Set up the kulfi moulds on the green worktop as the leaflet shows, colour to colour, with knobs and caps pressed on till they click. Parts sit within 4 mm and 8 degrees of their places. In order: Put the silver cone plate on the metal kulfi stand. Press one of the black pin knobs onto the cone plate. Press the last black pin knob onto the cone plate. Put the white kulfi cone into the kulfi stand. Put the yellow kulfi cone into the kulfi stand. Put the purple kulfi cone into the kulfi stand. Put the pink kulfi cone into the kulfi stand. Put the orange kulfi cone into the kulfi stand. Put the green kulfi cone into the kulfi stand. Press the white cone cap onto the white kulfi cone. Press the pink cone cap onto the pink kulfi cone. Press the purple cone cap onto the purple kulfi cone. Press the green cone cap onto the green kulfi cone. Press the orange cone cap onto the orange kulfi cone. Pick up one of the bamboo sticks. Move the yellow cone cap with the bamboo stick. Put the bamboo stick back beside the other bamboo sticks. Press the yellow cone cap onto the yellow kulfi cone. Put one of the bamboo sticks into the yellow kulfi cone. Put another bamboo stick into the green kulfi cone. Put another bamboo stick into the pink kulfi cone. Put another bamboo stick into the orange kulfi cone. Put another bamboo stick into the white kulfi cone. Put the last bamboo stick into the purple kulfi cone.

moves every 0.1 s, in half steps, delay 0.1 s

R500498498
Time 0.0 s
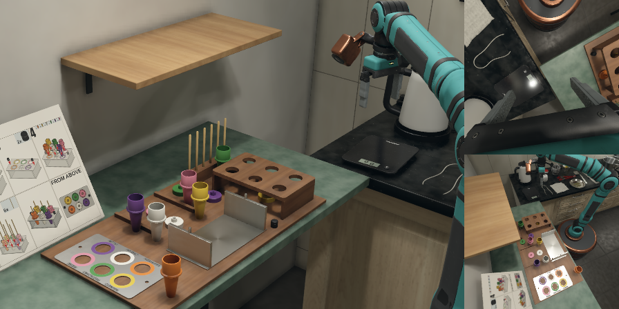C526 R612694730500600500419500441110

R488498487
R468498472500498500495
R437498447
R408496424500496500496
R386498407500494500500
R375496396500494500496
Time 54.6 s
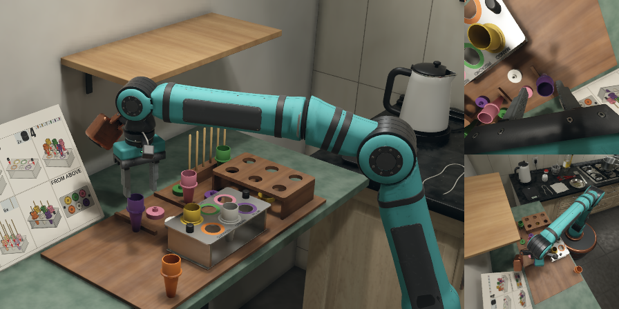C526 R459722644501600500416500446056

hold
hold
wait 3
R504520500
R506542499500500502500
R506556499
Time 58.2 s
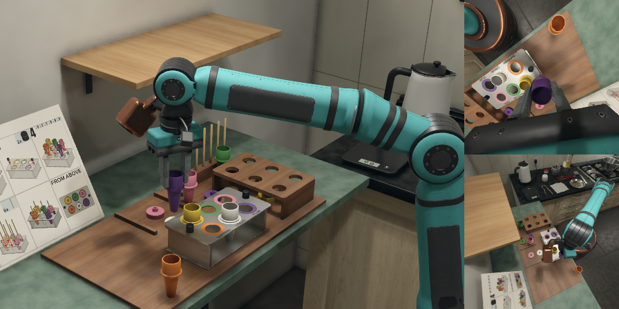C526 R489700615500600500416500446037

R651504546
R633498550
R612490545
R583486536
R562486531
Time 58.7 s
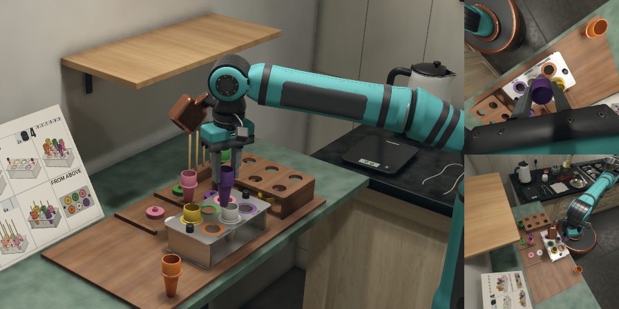C526 R514700625499600500416499446037

R555494540
R557508556
R550534577
R537558586
R520568580
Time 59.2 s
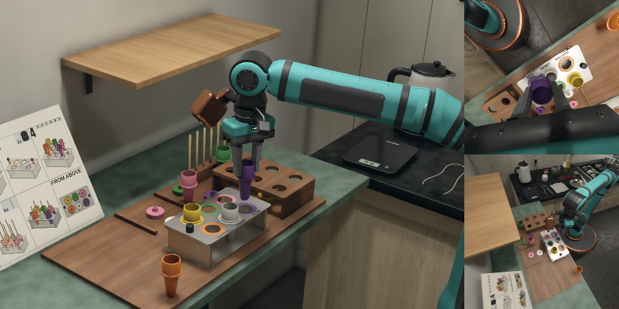C526 R523703636500600499416499446037

R508562566
R505540540
hold
hold
hold
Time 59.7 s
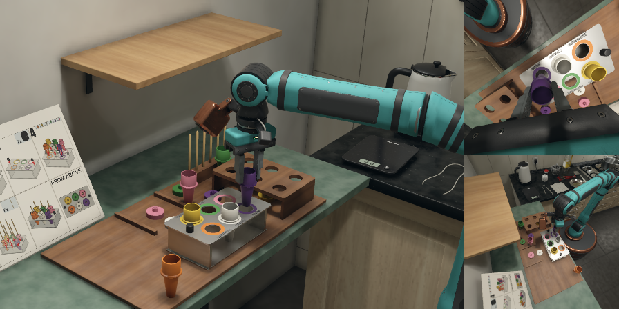C526 R524712645500600500416500446037

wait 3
R502514500
R500532498500500502500
R500554498
R502564498
R504566500
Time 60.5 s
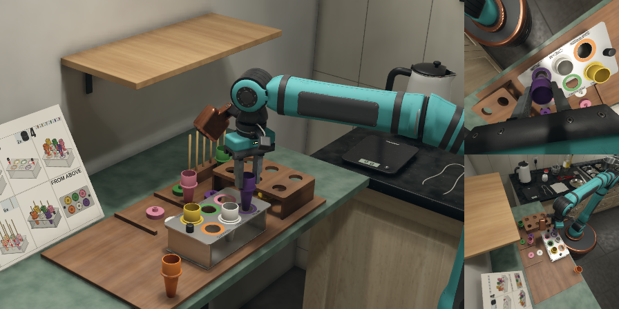C526 R523717645499600500416499446037

R504560500
R502546500
R502534500
R502518500
hold
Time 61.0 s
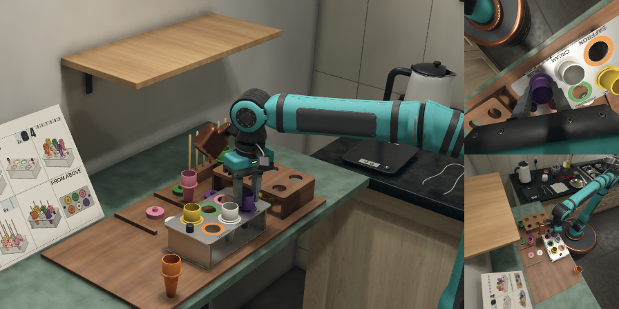C526 R523727645499600500416499446037

hold
hold
hold
R502498500500500500510
hold
hold
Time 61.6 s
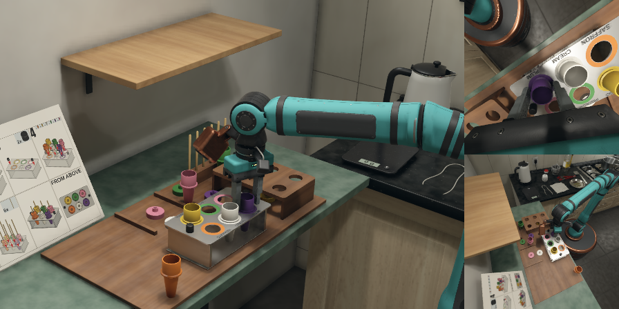C526 R523729645499600500416499446047

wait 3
R504476498
R504456498
R502442500
R502442502
R497448510
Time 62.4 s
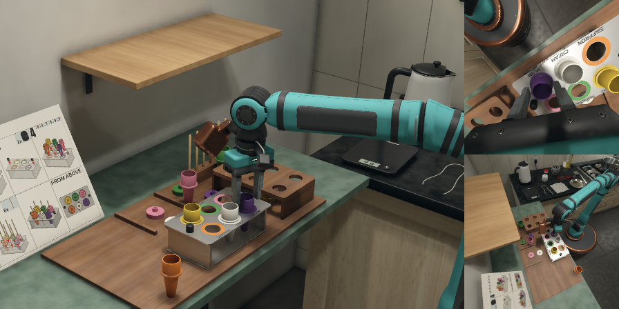C526 R524724645499600500416499446047

R490454519
R480460533502498502500
R467466542502494504503
R461474545505490505500
R457478543505488507500
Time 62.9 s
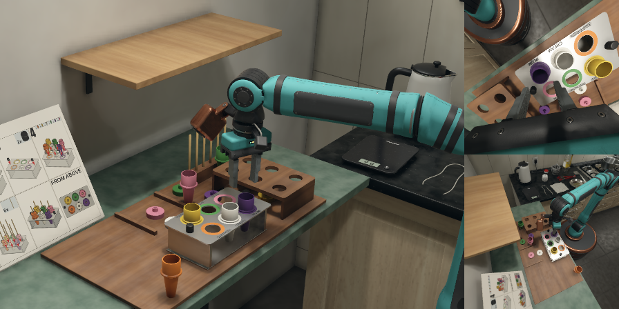C526 R520715650498600501417499444050

R451484546509486507500
R444490551509482509500
R442500553511480511500
R442508551511480511504
R447514547511482511500
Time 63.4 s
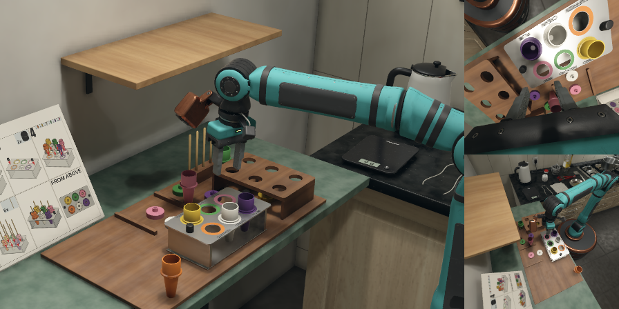C526 R509713659492600505424498435050

R449518546511484509505
R438528558513480510500
R428536569516476512500
R426536571516476512500
R437532562513478510500
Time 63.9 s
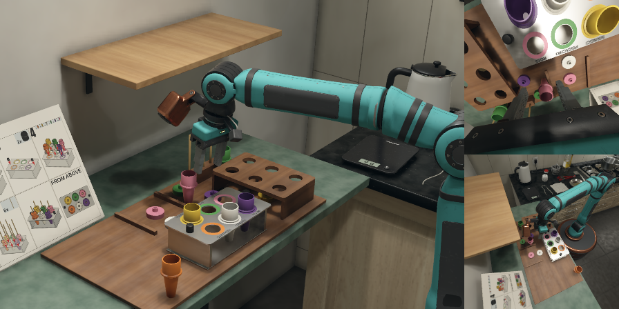C526 R496718670484598512434499425056

R461518541
R482508520507492505500
hold
hold
hold
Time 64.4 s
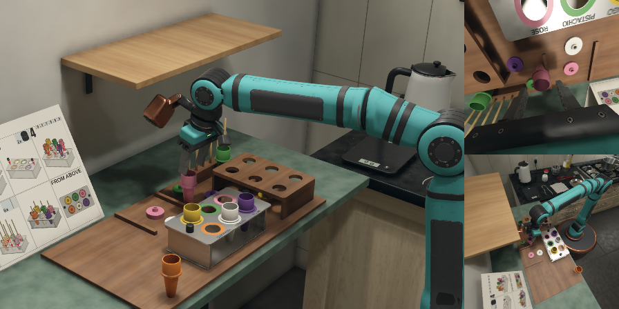C526 R489722677479597516440500420056

hold
hold
R498520502
R495542507498502500500
R491556509
R493552509
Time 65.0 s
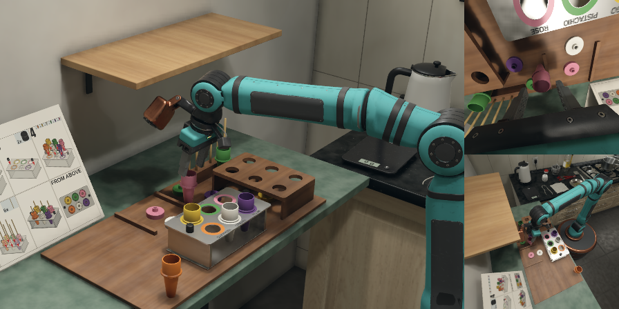C526 R488726677479597516440500420056

R497532504
R500514502
hold
hold
R502496500500500500477
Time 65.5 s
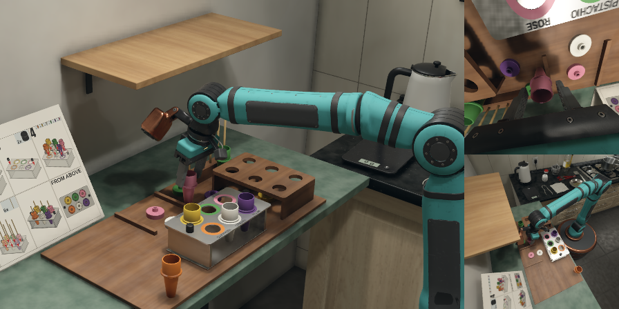C526 R487732678479597515439500421056

hold
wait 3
R504498500500500500495
hold
hold
R502482500
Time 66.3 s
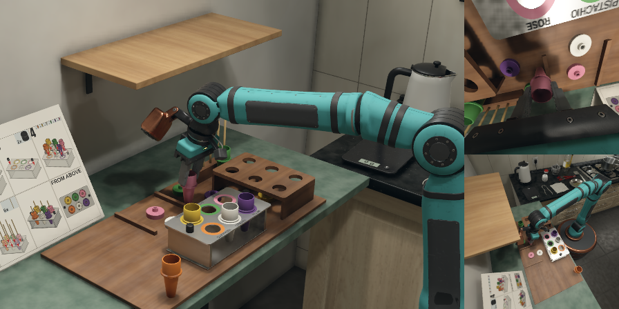C526 R487731678480597515439500421037

R502466500
R506450497
R509446493
R518450484
R527458473
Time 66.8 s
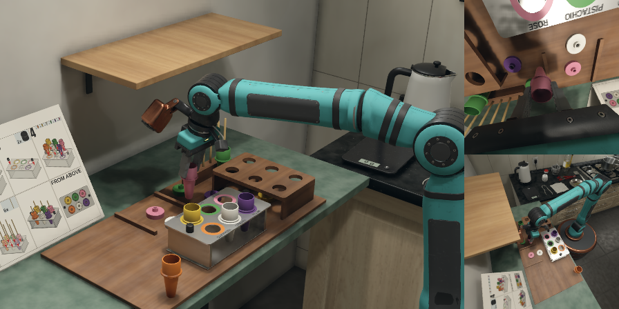C526 R488725678480597515439500421037

R534466466
R538470463
R543462459
R545452456
R542446461
